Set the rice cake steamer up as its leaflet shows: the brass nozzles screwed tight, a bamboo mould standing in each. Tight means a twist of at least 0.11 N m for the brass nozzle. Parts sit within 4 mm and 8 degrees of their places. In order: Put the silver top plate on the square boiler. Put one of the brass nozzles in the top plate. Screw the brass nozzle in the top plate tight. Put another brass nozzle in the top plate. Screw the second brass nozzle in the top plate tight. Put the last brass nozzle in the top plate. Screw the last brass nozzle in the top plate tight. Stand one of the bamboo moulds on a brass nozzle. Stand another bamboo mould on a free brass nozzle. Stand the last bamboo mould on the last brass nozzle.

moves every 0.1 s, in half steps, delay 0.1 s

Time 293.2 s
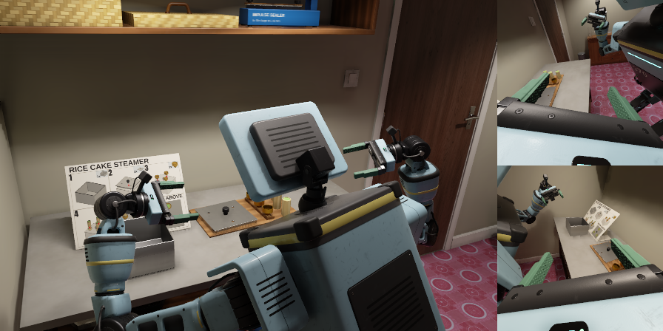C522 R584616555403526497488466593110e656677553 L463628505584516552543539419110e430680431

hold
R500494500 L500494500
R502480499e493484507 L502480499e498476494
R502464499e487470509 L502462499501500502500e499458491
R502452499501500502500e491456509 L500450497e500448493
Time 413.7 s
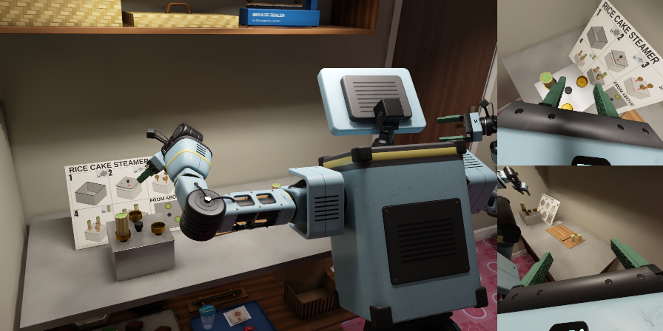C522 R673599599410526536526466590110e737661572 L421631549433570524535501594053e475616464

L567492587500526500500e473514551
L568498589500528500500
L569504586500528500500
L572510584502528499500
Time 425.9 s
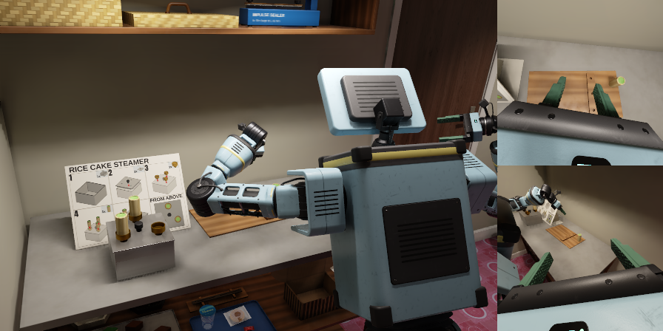C522 R673599599410526536526466590110e737661572 L502648629485575565598501522053e470641535

L578552558497524500500
L578554555497524500500
L575556554497522500500e535524546
L575558554499522498500e538522547
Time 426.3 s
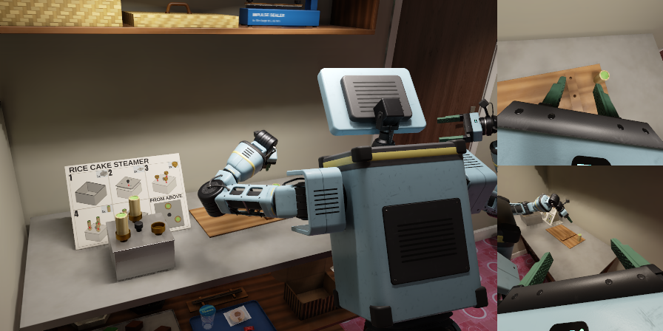C522 R673599599410526536526466590110e737661572 L520660642497576564600500504053e478648548

L573560554500524500500
L567564553498524501500
L554560545498520501500
L532554531500514500500
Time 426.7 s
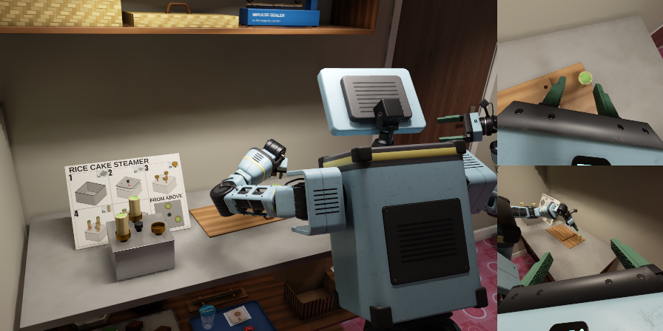C522 R673599599410526536526466590110e737661572 L535674654508578563599501486053e487653558

L513538518
L503516508500502500500
hold
hold
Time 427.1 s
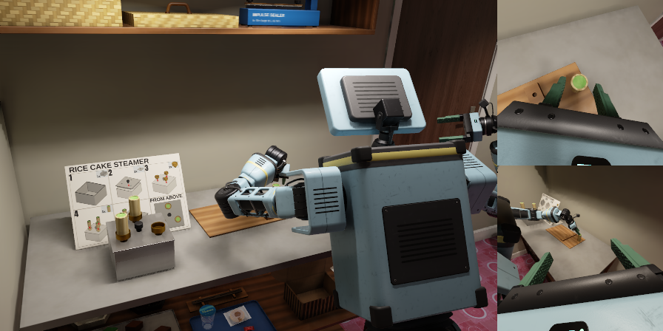C522 R673599599410526536526466590110e737661572 L538680657511578562598501482053e491656560

hold
L501520504
L501538512
L503546515500500497500
L503542518
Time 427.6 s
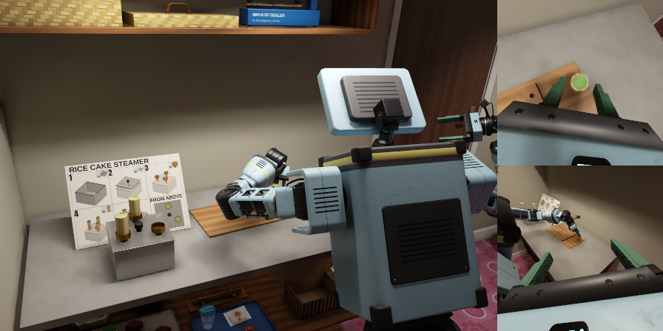C522 R673599599410526536526466590110e737661572 L538685658511578562598501482053e492658560

L502536516
L502528513
L503516508
hold
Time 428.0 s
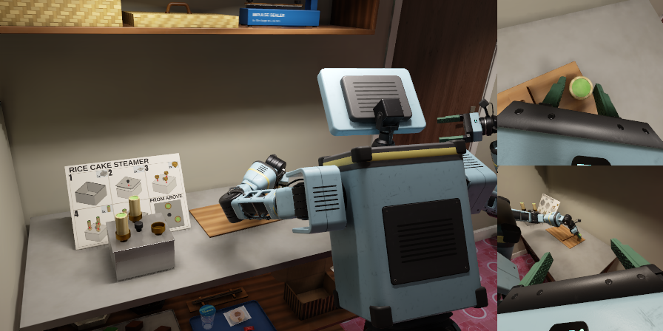C522 R673599599410526536526466590110e737661572 L539692662512577562598500482053e495661561

hold
L499500498500500500460
L499500498500500500460
L500500500500500500460
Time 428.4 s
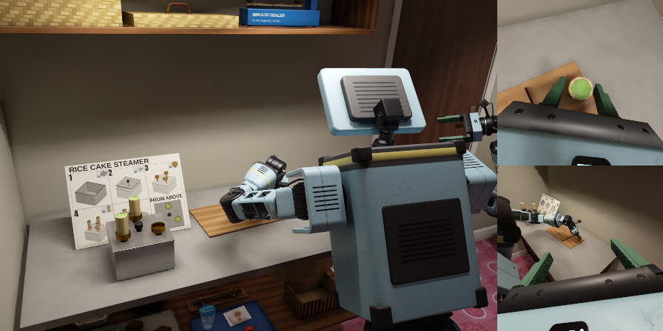C522 R673599599410526536526466590110e737661572 L539693662512577562598500482050e495661561

L500500500500500500464
hold
hold
L497470500500494500500
L489440495500488500500
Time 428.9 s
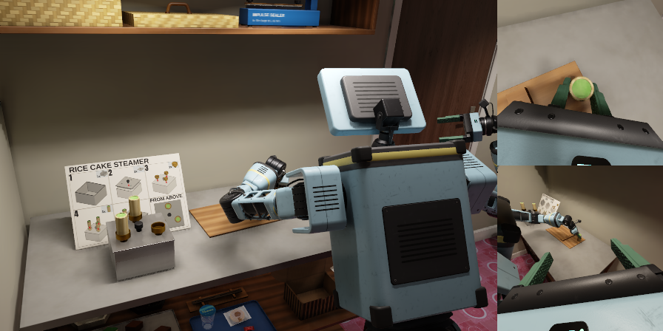C522 R673599599410526536526466590110e737661572 L539693662512577562598500482036e495661561

L466426480500480500500
L442432460500472500500
L427444449500468500500
L419458442500466500500
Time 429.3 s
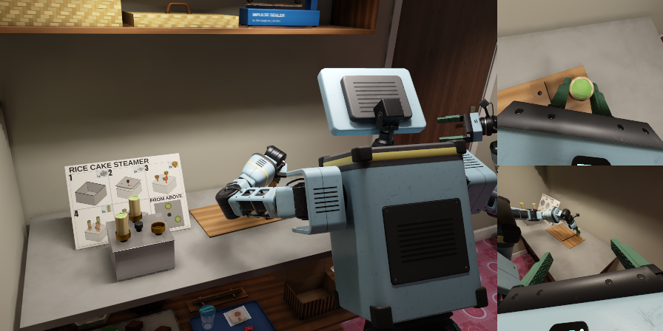C522 R673599599410526536526466590110e737661572 L532679657503577563600500496036e490657559

L417472439498466501500
L413478437498466501500e456480448
L412480435500466500500
L412482435500466500500
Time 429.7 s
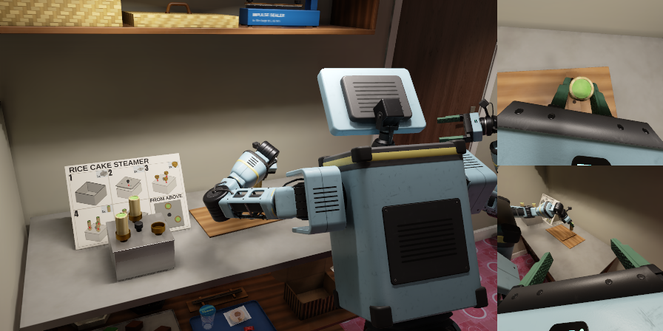C522 R673599599410526536526466590110e737661572 L514672644486577562598500522036e480653549

L417486431498466501500
L419486428498466501500
L421486424500468500500
L424486421500468500500
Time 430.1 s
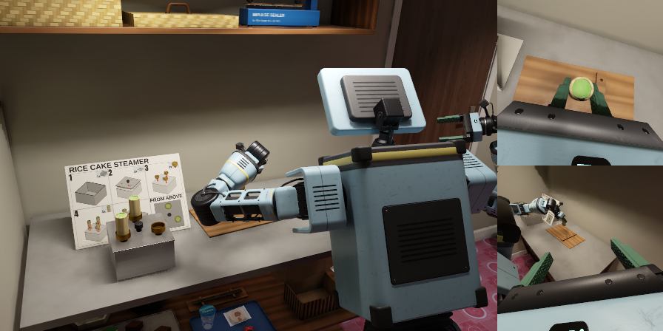C522 R673599599410526536526466590110e737661572 L495668629471577556589500546036e472649535

L429486418500466500500
L433486415497466500500
L434484414497466500500
L435484412500466500500
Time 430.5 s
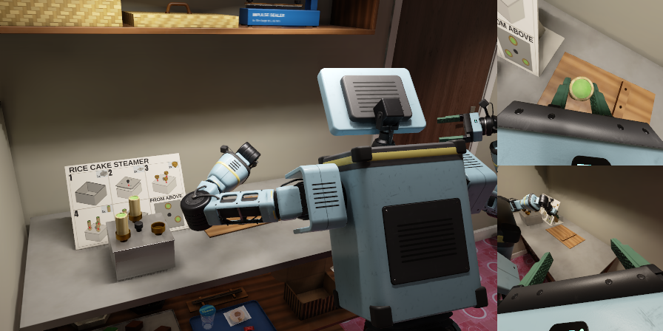C522 R673599599410526536526466590110e737661572 L479665610458577547574500567036e466644520

L438486409500468500500
L441484407498468501500
L444484407498466501500
L446486406500466500500
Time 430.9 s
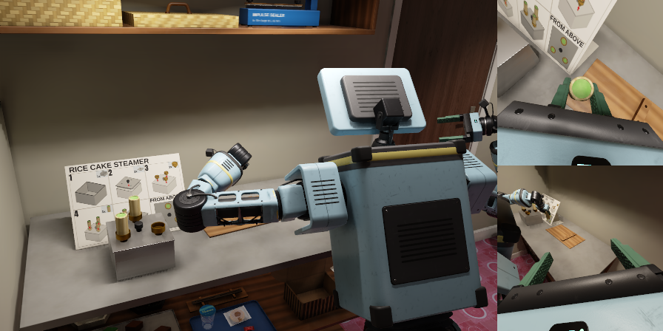C522 R673599599410526536526466590110e737661572 L465662590447577535555500583036e464634502

L448484407500466500500
L449484404500466500500e520432422
L450484403499468498500e527440424
L450484403500468500500e533442430
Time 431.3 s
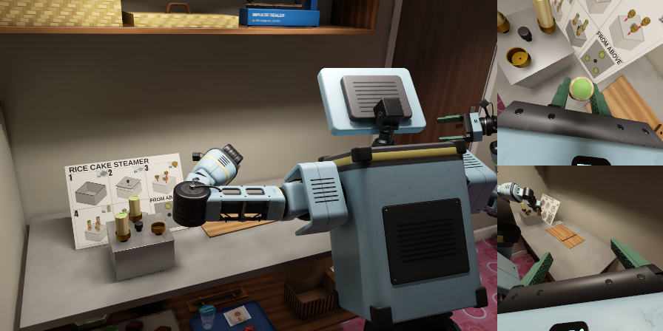C522 R673599599410526536526466590110e737661572 L454659570440577520532500595036e466619484

L453486403498468501500
L457486405498468501500
L466486424500476500500
L476490446500486500500
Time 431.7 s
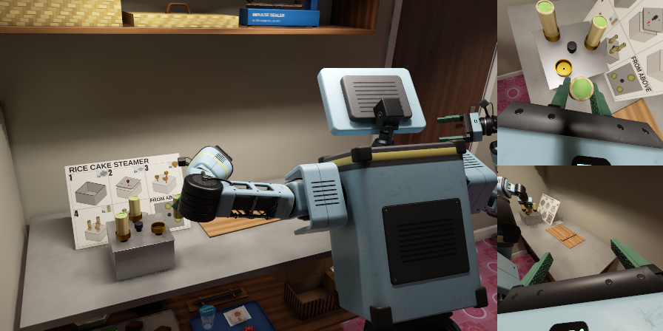C522 R673599599410526536526466590110e737661572 L443655548437577505508500600036e475607469

L488496472
hold
hold
hold
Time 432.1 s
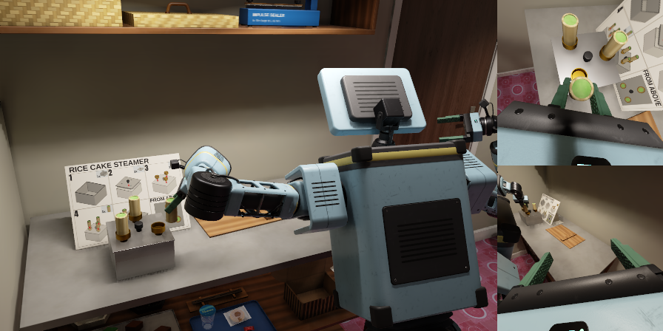C522 R673599599410526536526466590110e737661572 L440654541437577501501500600036e479603464

L472502502
L448506503
L445514502
L457520501
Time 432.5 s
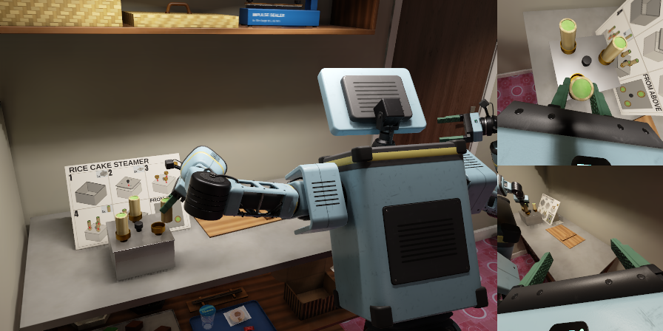C522 R673599599410526536526466590110e737661572 L435655541437577501501500600036e478603464

L478524501
L494526499
L500524500
L500520500
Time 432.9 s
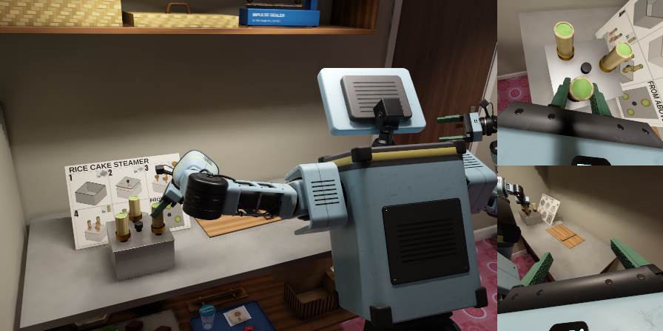C522 R673599599410526536526466590110e737661572 L429660541437577501501500600036e477604466

L500512500
hold
hold
L502502499499500498517
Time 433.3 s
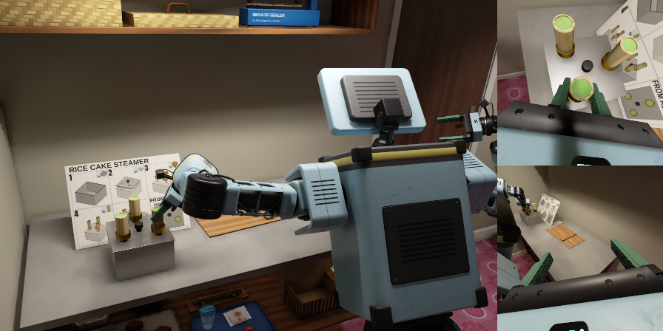C522 R673599599410526536526466590110e737661572 L429663541436577501502500600036e476605466

hold
hold
hold
L503482500
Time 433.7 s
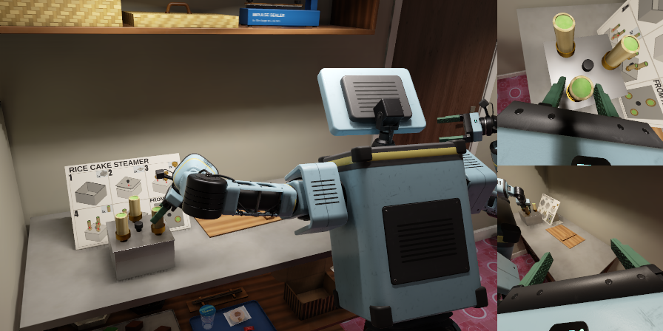C522 R673599599410526536526466590110e737661572 L429663541437578501502500600053e476605466

L510454500
L520428501501498502527e507496490
L530412501e506498491
L543408501500500500500e505496494
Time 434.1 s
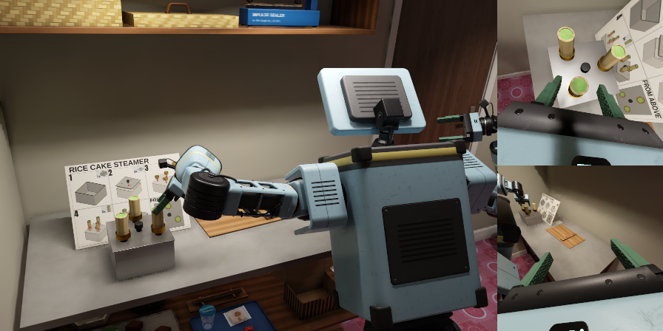C522 R673599599410526536526466590110e737661572 L432651541436577501501500600074e478604465

L556416499e503496498
L559432500
L549448500
L530470501e502486503
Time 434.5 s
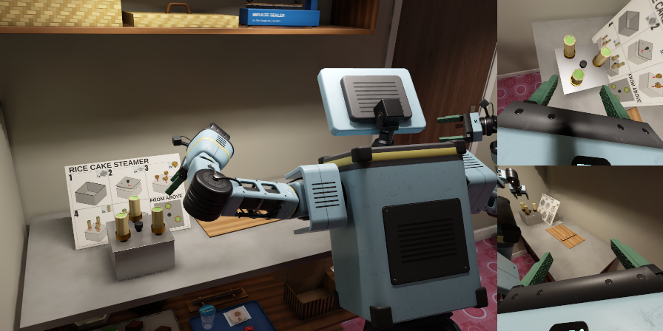C522 R673599599410526536526466590110e737661572 L444634541436577501501500600080e478603464

hold
hold
hold
L500500500
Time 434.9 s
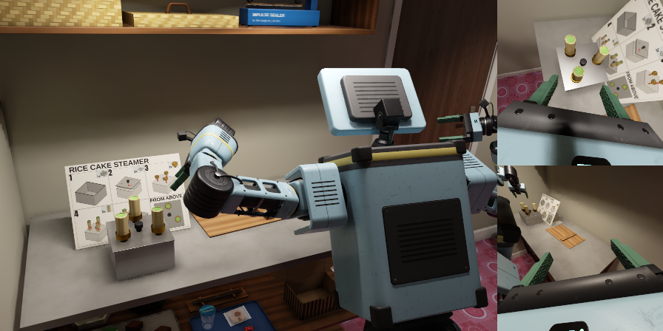C522 R673599599410526536526466590110e737661572 L446632541436577500501500600080e479601465

hold
hold
hold
hold
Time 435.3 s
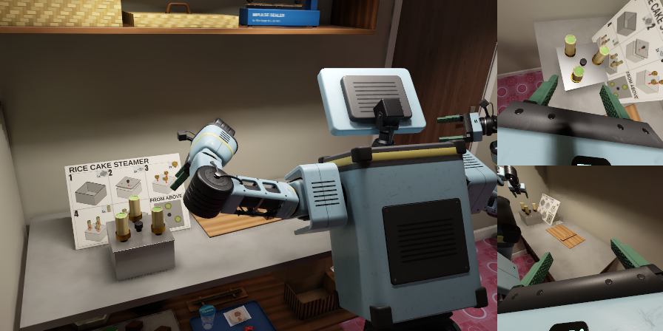C522 R673599599410526536526466590110e737661572 L446632541437577500501500600080e479601465

hold
hold
hold
hold
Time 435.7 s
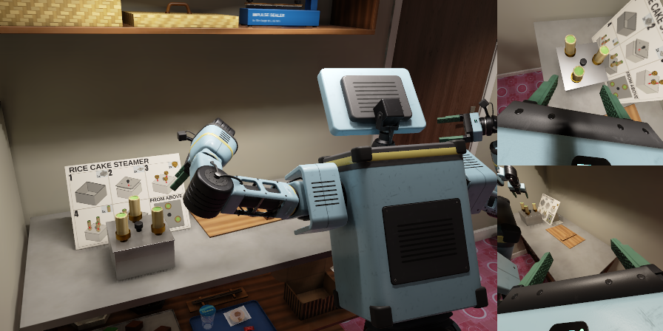C522 R673599599410526536526466590110e737661572 L446632541437577500501500600080e479601465

done
